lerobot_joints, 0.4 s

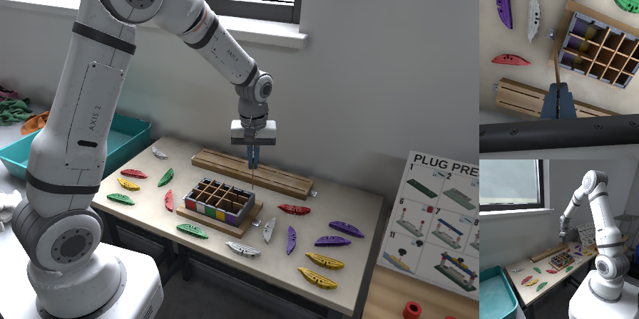R joints 27 24 112 0 43 -42, 489 -220 152, 1 -1 -100, -26 96 -1, 2. Torso joints 533. Base. Camera -243 -420 688, 78 25 -57, 31 -95 0
{"j1.pos": 27.1, "j2.pos": 23.6, "j3.pos": 112.3, "j4.pos": -0.1, "j5.pos": 43.4, "j6.pos": -42.3, "grip.pos": 2, "t1.pos": 533.1, "forward.pos": 0.0, "left.pos": 0.0, "turn_left.pos": 0.0}

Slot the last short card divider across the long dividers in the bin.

{"j1.pos": 25.9, "j2.pos": 19.4, "j3.pos": 123.6, "j4.pos": -0.4, "j5.pos": 36.7, "j6.pos": -16.9, "grip.pos": 0, "t1.pos": 533.0, "forward.pos": 0.1, "left.pos": 0.0, "turn_left.pos": 0.0}
